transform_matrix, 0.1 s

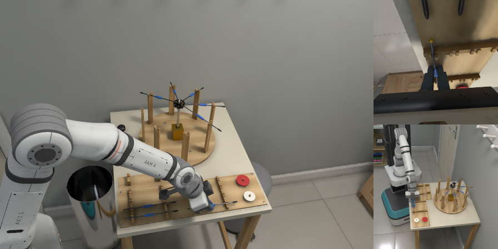R 614 -73 19, 47 -14 -87, 31 95 1, 7. Camera 235 -482 880, 40 61 -69, 87 -50 6
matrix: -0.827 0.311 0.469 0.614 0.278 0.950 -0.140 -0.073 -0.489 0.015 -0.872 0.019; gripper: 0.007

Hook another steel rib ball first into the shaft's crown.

matrix: -0.827 0.310 0.469 0.615 0.277 0.951 -0.140 -0.073 -0.489 0.014 -0.872 0.028; gripper: 0.000
